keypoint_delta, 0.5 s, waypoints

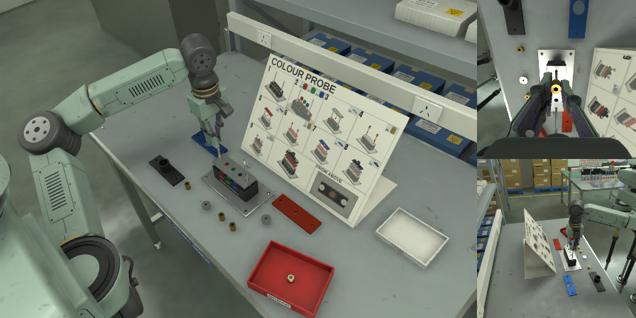R -136 662 725, 0 100 0, 75 0 66, 13. Base. Camera 820, -8 72 69, 99 11 0

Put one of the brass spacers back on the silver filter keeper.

R500509500504500503497500497 B500500500
